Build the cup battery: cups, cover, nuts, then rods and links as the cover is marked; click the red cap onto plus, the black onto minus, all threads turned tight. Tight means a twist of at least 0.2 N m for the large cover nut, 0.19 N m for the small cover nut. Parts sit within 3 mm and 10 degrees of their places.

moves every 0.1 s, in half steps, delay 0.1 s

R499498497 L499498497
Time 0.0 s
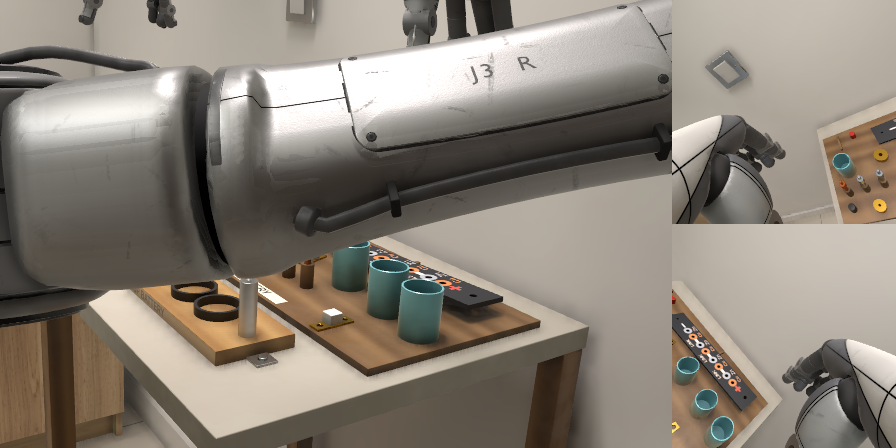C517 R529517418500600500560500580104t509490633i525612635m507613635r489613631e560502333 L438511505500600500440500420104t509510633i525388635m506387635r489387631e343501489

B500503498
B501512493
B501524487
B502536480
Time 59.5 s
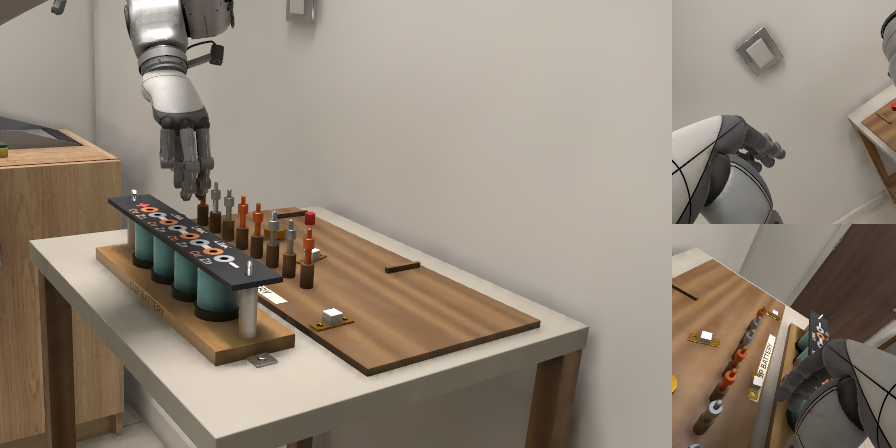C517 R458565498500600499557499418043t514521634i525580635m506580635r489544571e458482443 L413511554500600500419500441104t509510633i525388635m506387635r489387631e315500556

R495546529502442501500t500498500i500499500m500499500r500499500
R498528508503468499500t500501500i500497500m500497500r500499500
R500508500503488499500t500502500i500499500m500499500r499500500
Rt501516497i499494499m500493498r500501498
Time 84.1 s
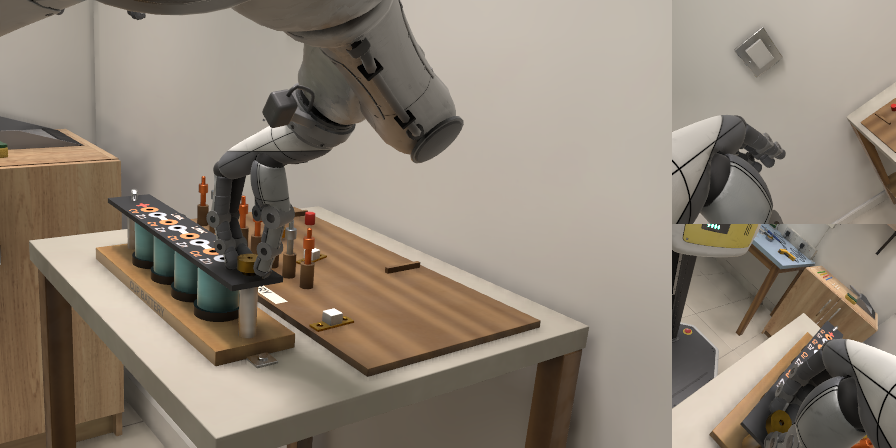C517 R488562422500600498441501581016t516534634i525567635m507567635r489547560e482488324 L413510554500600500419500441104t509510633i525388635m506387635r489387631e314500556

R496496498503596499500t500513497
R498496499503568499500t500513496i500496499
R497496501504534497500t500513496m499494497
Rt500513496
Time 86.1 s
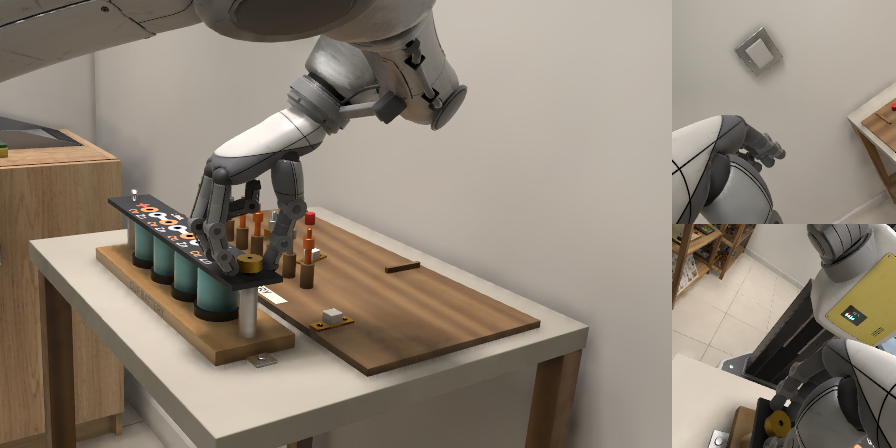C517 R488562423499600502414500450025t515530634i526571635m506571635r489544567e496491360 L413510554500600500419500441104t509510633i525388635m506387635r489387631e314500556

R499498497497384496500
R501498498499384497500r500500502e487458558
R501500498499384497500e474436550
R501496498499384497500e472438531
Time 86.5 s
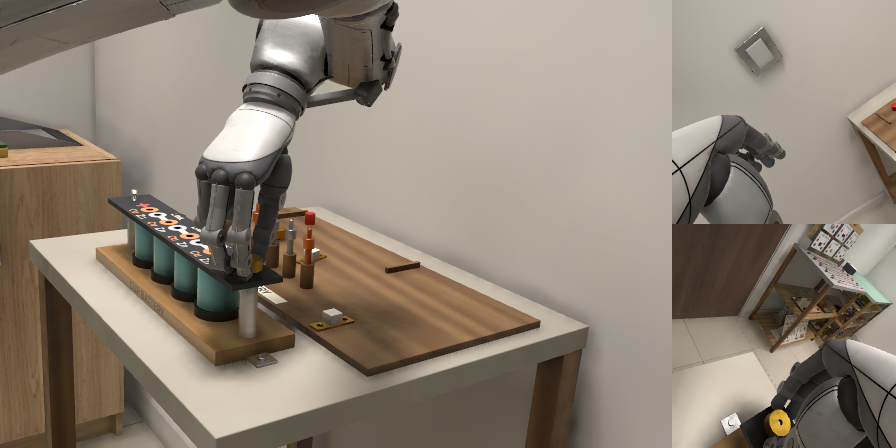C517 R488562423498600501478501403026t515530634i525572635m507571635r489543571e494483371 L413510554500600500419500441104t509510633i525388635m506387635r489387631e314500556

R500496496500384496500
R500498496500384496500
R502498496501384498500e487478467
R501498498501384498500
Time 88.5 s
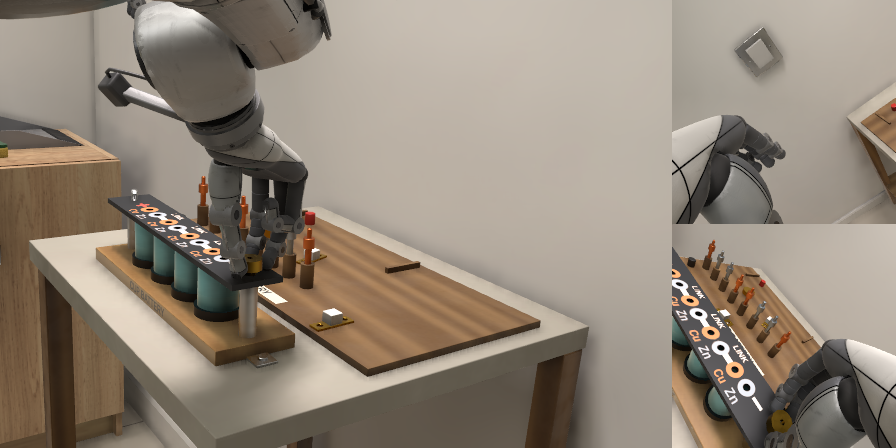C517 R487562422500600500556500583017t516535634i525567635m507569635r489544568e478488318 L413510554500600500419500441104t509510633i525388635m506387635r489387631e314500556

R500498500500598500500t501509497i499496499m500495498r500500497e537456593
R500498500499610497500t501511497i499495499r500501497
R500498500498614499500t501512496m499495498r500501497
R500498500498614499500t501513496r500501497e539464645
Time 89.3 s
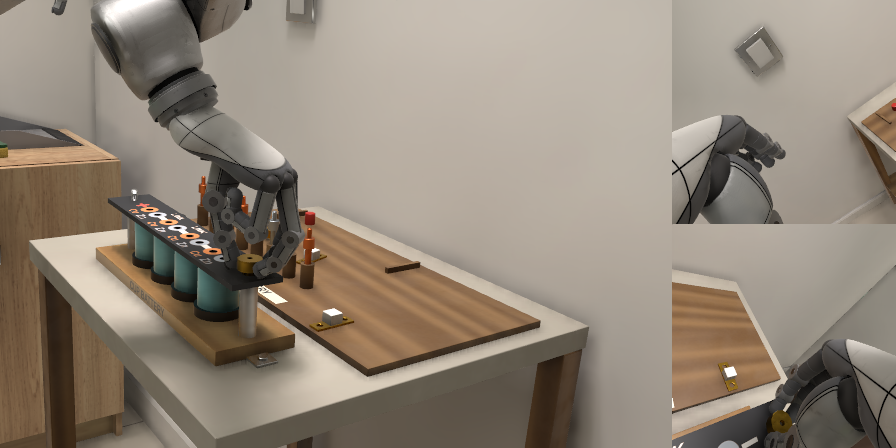C517 R488562423500600501588501452016t516534634i525566635m506567635r489546561e491478362 L413510554500600500419500441104t509510633i525388635m506387635r489387631e314500556

R499498497497614501500t501513496e508504566
R499498497499614502500t501513496e501496549
R500498496499614502500t501512496
R500498496500614500500t500512496e509518509
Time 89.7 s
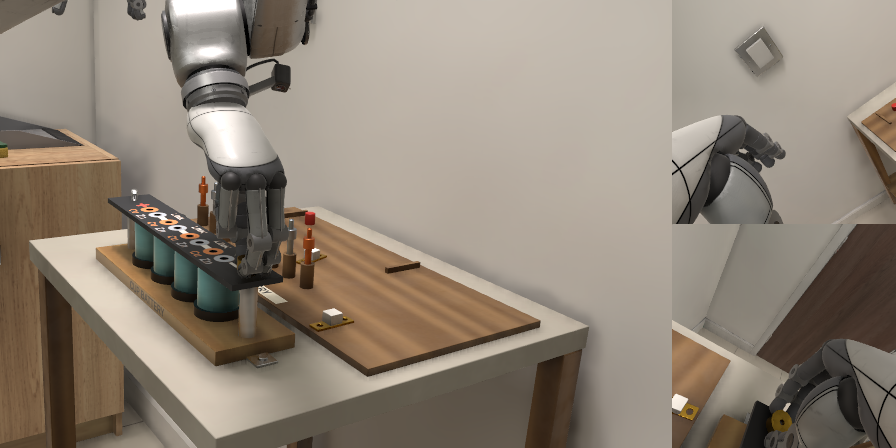C517 R488562423500600501527501404016t516535634i525567635m506568635r489546560e492478372 L413510554500600500419500441104t509510633i525388635m506387635r489387631e314500556

R498498495500612500500t500512496i499494498
R497498496500612500500t500512496
R497498496501612503500t500512496
R497498496501612503500t500512496
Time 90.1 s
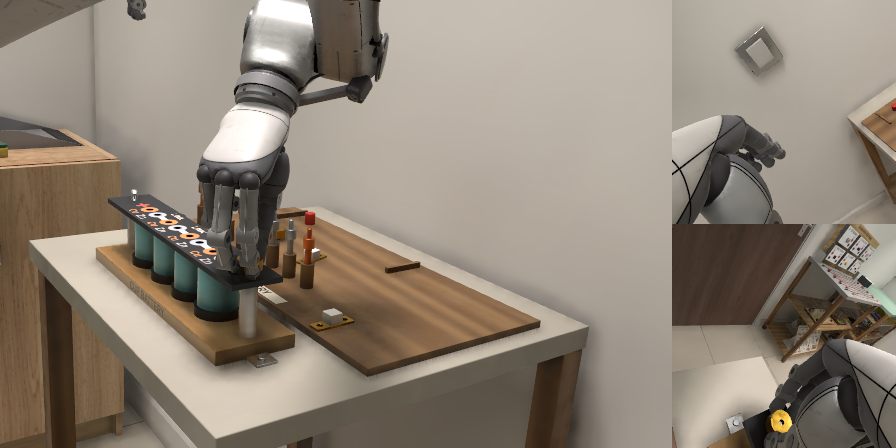C517 R488562423501600500450500413016t516535634i526567635m506567634r489546560e494483368 L413510554500600500419500441104t509510633i525388635m506387635r489387631e314500556

R497498496502612501500t500513496
R497498496502614501500t500513496
R496496498502614501500t500513496e488510414
R496496498502614501500t500513496m501497499
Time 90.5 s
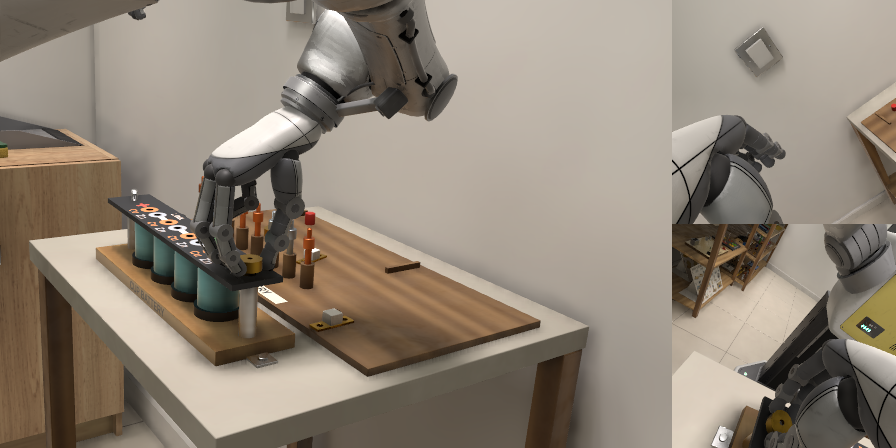C517 R488562422500600499403500475016t516534634i526566635m506567634r489546560e493486353 L413510554500600500419500441104t509510633i525388635m506387635r489387631e314500556

R496496498503612499500t500513496
R496496498503612499500t500513496
R496496498503614499500t500513496m500497499
R496498498503614499500t500513496i499496499
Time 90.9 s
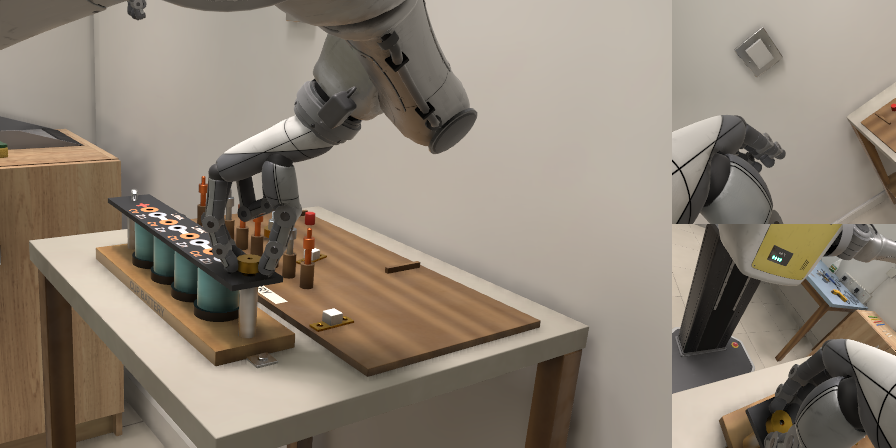C517 R488562422500600498414501551016t516534634i526566635m507567634r489546560e487487333 L413510554500600500419500441104t509510633i525388635m506387635r489387631e314500556

R496498498503612499500t500513496e453512413
R496496498503606499500t500513496
R497496501503596499500t500513496e465506448
R497496501503570499500t500512497
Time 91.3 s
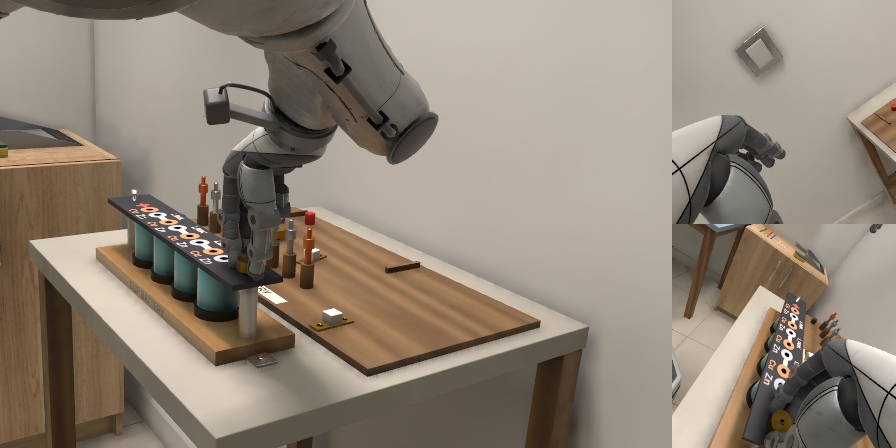C517 R488562422499600498474501597016t516535634i526567635m507567635r489546560e478489318 L413510554500600500419500441104t509510633i525388635m506387635r489387631e314500556

R497496501504534497500t500512497
Rt500512496i499495498
R497496501501500498500t500513496
Rt500513496
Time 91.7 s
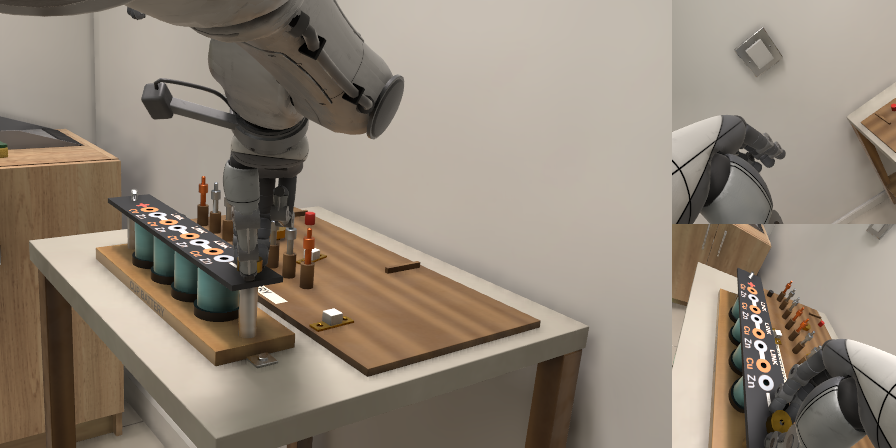C517 R488562422500600500497500600016t516534634i526566635m507567635r489546560e477489316 L413510554500600500419500441104t509510633i525388635m506387635r489387631e314500556

Rt500513496
R497496501500490500500t500506498i499498499m500498499
R497498501500476500500t500499500i500499500m500499500
R497498501500448500500i500501500m500501500
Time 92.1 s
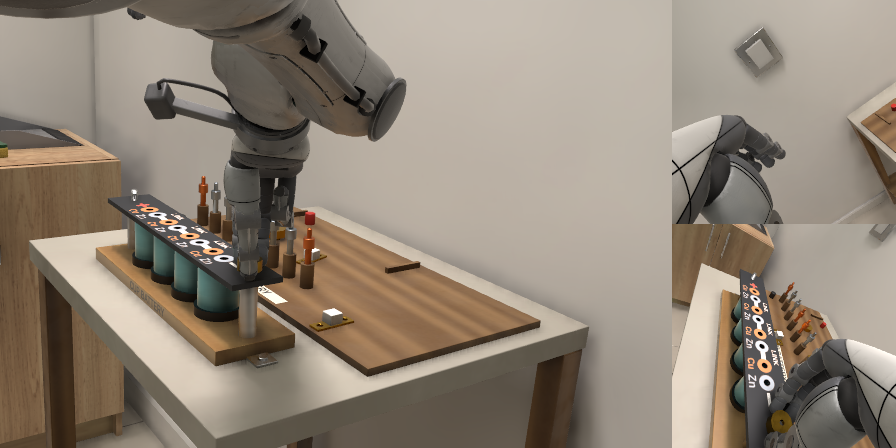C517 R488562422499600500490500600018t516533634i526567635m507567635r489546560e477489317 L413510554500600500419500441104t509510633i525388635m506387635r489387631e314500556

R498498499501414498500
R500500500501392498500t500500499i500502500m500501500
R500500500500386500500m500501500e555504584
R497500501500384500500t500499500i500502500m500502500
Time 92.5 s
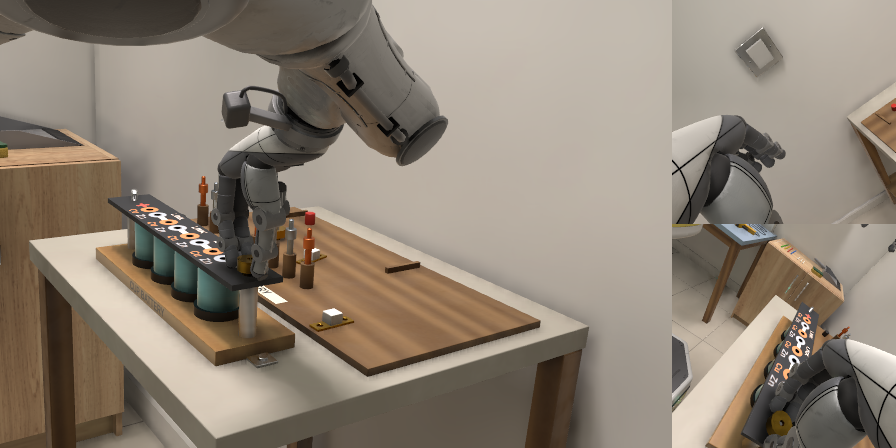C517 R488562422501600500430500572021t516532634i526569635m507569635r489546560e486491327 L413510554500600500419500441104t509510633i525388635m506387635r489387631e314500556

R497498501500384500500i500501500m500501500
R496498498498382499500
R498498499498384499500e536494610
R498498499498384499500r500500501
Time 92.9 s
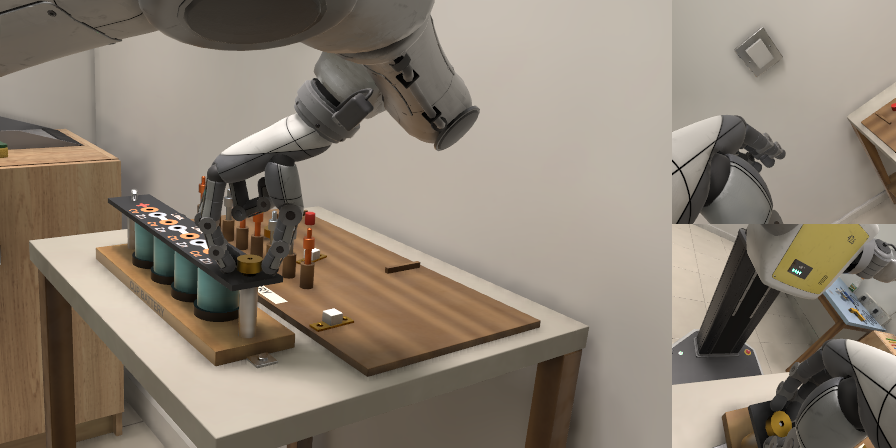C517 R488562422500600501400500498023t515531634i526570635m507570635r489546560e494492347 L413510554500600500419500441104t509510633i525388635m506387635r489387631e314500556

R498498499496384498500r500499503
R498500499496382498500r500498504
R498500499496382498500r500499503e507486579
R499498497499384497500t500499500i500501500m500501500r500499503
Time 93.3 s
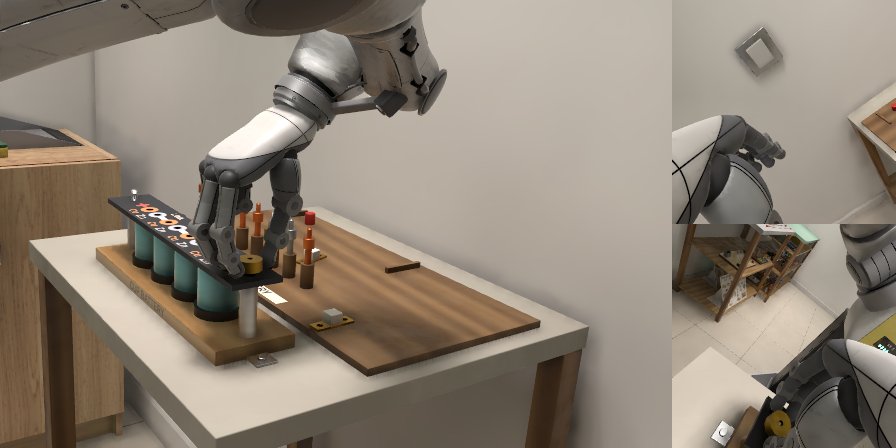C517 R488562422499600501433500426023t515531634i526570635m507570635r489545564e497490363 L413510554500600500419500441104t509510633i525388635m506387635r489387631e314500556

R499496497499384497500r500499504e489462555
R499498497499384497500r500499504e477440549
R501498498499384497500r500500504e472438535
R501498498499384497500
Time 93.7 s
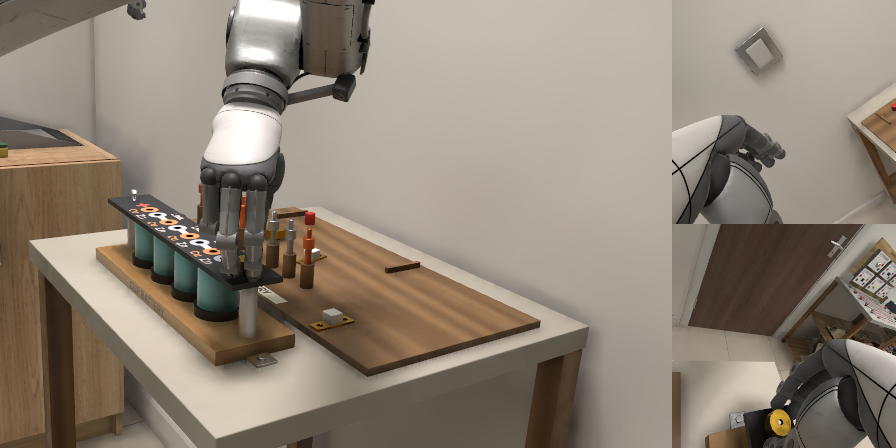C517 R487562423499600501508501400025t515530634i526571635m507571635r489543569e493480371 L413510554500600500419500441104t509510633i525388635m506387635r489387631e314500556

R502498496499384497500r500500502e485472486
R502498496501384498500
R499498497501384498500
R499498497501384498500e487490425
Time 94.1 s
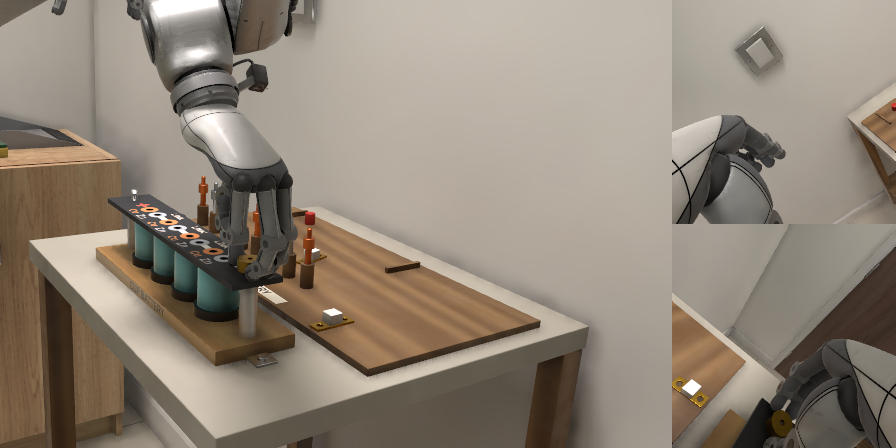C517 R488562422499600500578501438025t515530634i526571635m507571635r489543571e490476365 L413510554500600500419500441104t509510633i525388635m506387635r489387631e314500556

R499498497503384499500
R499496497503386499500
R500498496503386499500
R500498496503384499500
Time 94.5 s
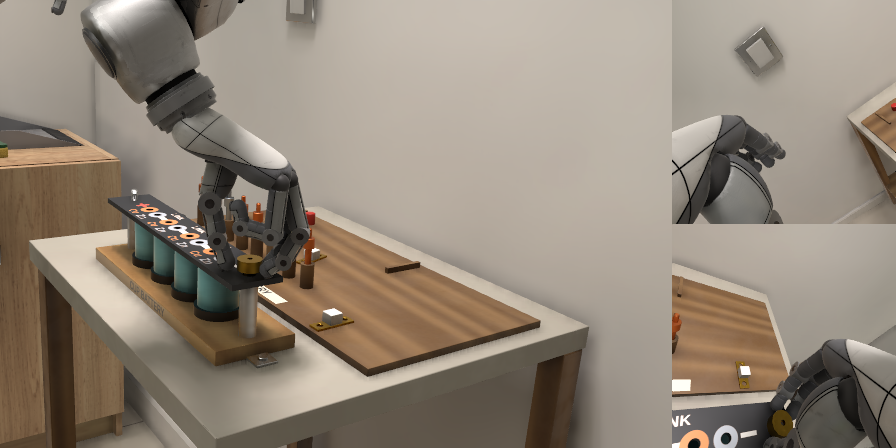C517 R487562423499600499599501514025t515530634i526571635m507571635r489543571e487479342 L413510554500600500419500441104t509510633i525388635m506387635r489387631e314500556

R500498496503384499500
R499498497503390499500t500503500i500498500m500498500
R501498498504402502500t501505500i500497500m500496500
R503498499504430502500i500497500
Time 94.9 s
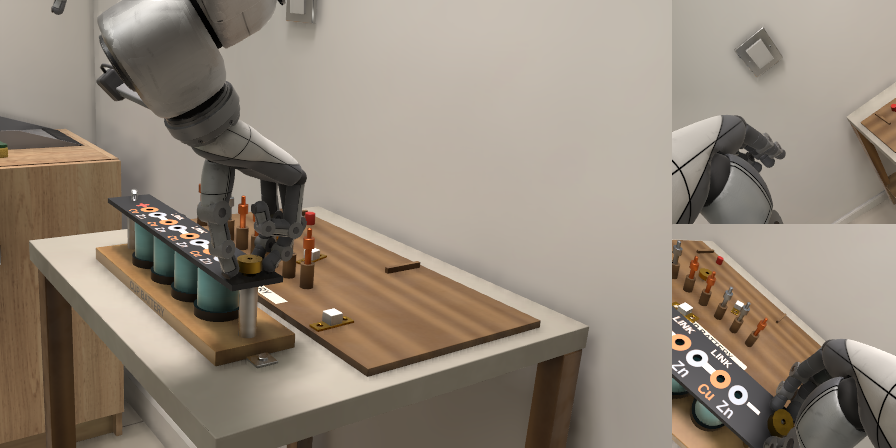C517 R487562422500600498561502579021t516532634i526569635m507570635r489543571e479488319 L413510554500600500419500441104t509510633i525388635m506387635r489387631e314500556

R502496501504466502500t501504500i500496500m500501500
Rt500499500
Ri500496500
Rt501506499i499500500m500497500
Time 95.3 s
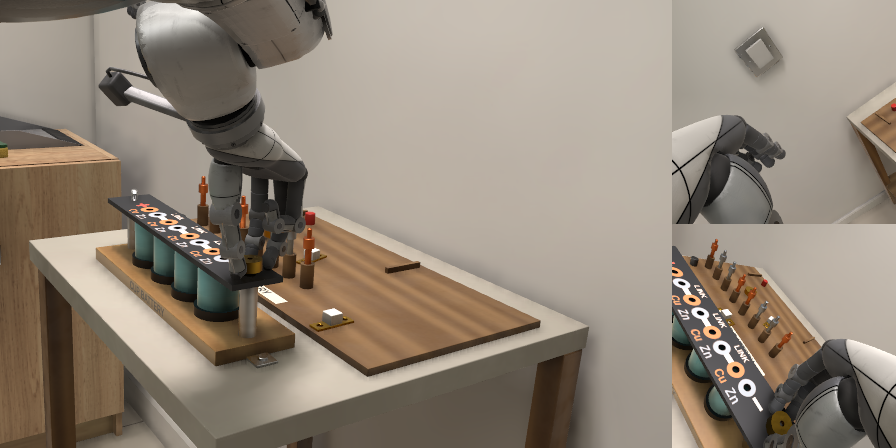C517 R488562422500600499549501587021t515531635i526566635m507571635r489543571e477490316 L413510554500600500419500441104t509510633i525388635m506387635r489387631e314500556

R499500497502518501500t501512497i499498499m500494499r500500497
R499500497500546500500t501514496m500494498e511478528
R498500499500576500500t501513496i499495498m500495498r500500497
R499498502498598499500t501512497r500500497
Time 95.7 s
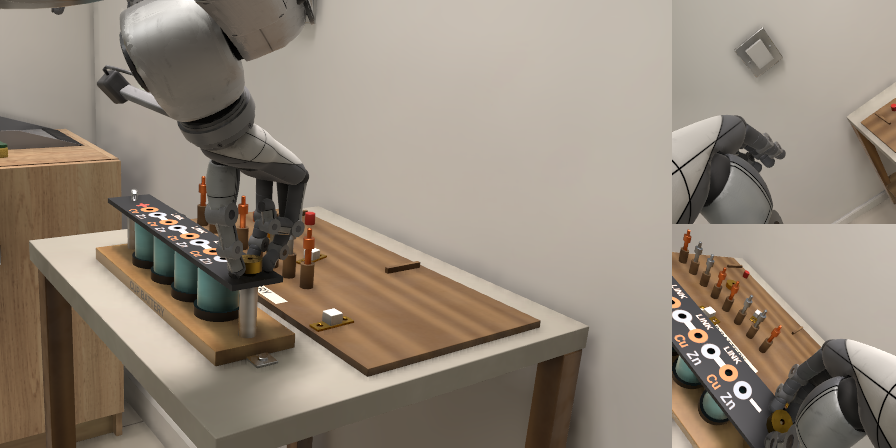C517 R487562422499600500571501570017t516535634i526567635m507569635r489544568e479487321 L413510554500600500419500441104t509510633i525388635m506387635r489387631e314500556

R500498500499610497500t501511497m500494498r500500497e547452623
R500498500499614497500t501512497r500500497
R500498500499614497500t501512497r500501497e538462647
R500498500498614499500t501512497r500501497
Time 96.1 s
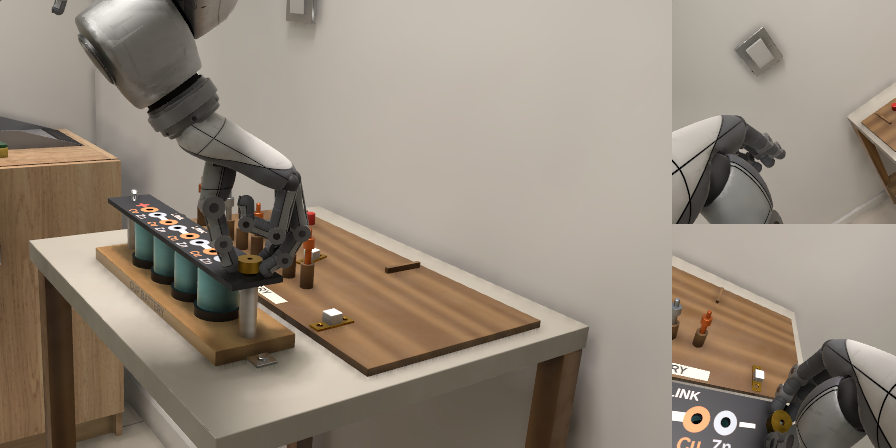C517 R488562422499600501600501500017t516534634i526566635m507568635r489544564e488478346 L413510554500600500419500441104t509510633i525388635m506387635r489387631e315500556

R501498498496614498500t501513496r500501497
R499498497496614500500t501513496r500501498e520500605
R499498497497614501500t501513496
R499498497498614499500t501513496r500502499e512510563
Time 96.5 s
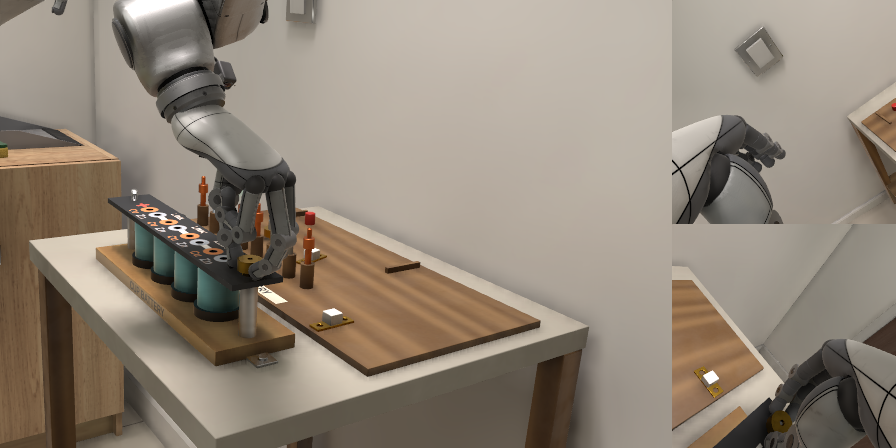C517 R488562423500600501570501428017t516534634i526566635m507568635r489545561e491478366 L413511554500600500419500441104t509510633i525388635m506387635r489387631e314500556

R499498497498612499500t501512497e503500550
R499498497499612502500t501512497e500500531
R499498497499614502500t501512497
R497498496500614500500t500512497
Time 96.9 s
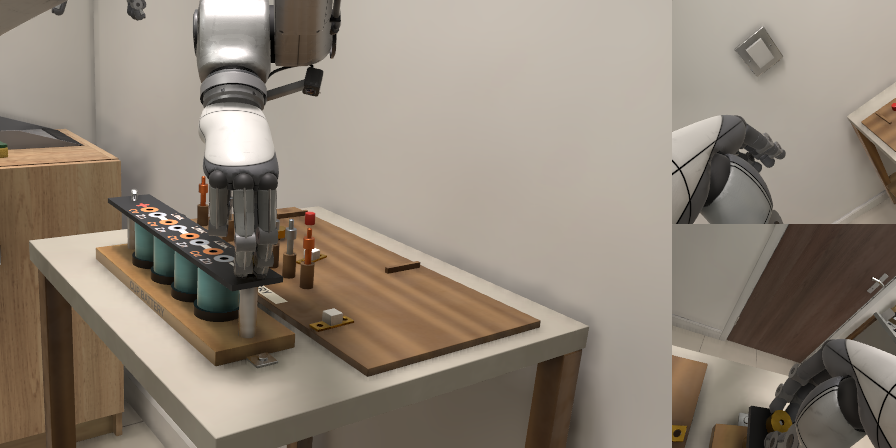C517 R488562423500600500497500400017t516534634i526567635m507568635r489547560e492479372 L413511554500600500419500441104t509510633i525388635m506387635r489387631e314500556

R497498496500612500500t500512497e511522477
R497498496502612501500t500512496
R497498496502612501500t500512496m499495498
R497498496502612501500t500512496
